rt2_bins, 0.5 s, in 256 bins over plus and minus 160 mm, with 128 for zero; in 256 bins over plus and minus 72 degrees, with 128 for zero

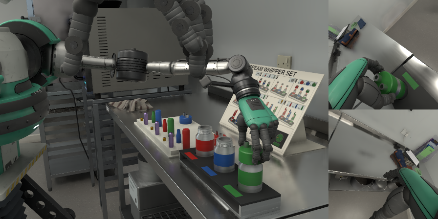R 337 -403 398, -1 0 -100, 98 -19 0, 96, tips 15 -12 123, 21 106 124, 4 106 125, -13 107 122, -28 104 102. L 592 4 128, 1 0 -100, -14 99 -1, 49, tips 22 -15 124, 22 -79 125, 4 -77 124, -10 -43 56, -22 -42 51. Base. Camera 351 -692 426, 5 97 -25, 100 -6 -3

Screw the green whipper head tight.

0 128 128 128 128 128 128 0 128 128 128 128 128 128 128 128 128 128 128 128 128 128 128 131 127 138 127 127 128 166 128 128 128 128 128 128 128 128 128 128 128 128 128 128 128 128 128 128
